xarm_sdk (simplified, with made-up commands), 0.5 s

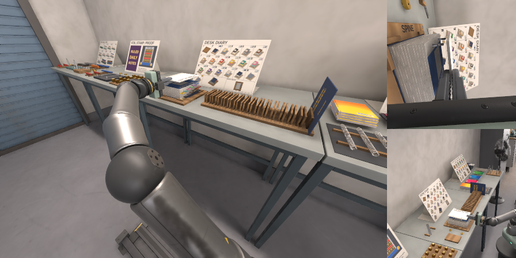R 698 155 98, 72 -69 0, 0 0 100, 3. Base. Head -9 34. Camera 20 137 256, 82 -12 -56, -15 -99 0
arm.set_servo_cartesian([697.6, 155.3, 97.9, 89.9, 0.0, 46.5])
arm.set_gripper_position(24)
base.move(0.0, 0.0, 0.0)
head.move(-8.6, 34.0)

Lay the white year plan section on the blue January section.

arm.set_servo_cartesian([697.3, 155.5, 83.7, 89.8, 0.0, 46.5])
arm.set_gripper_position(1)
base.move(0.1, 0.1, 0.0)
